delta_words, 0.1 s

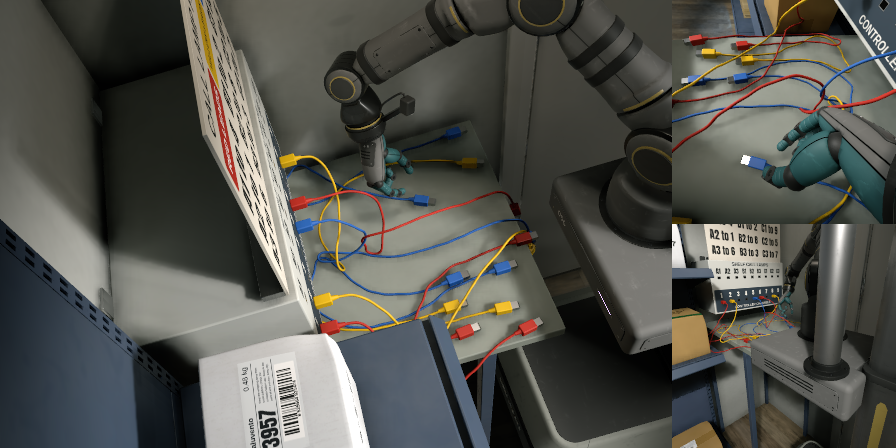R -45 965 682, 54 83 16, -43 43 -79, 14, tips 13 21 104, 13 58 106, 6 37 62. Base. Camera 1883, -14 84 53, 99 17 0

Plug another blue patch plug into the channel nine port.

R left 3 down 17 near 2 tipnear 11 ccw 14 tipright 2 close 1t500500500i500500500m500500499
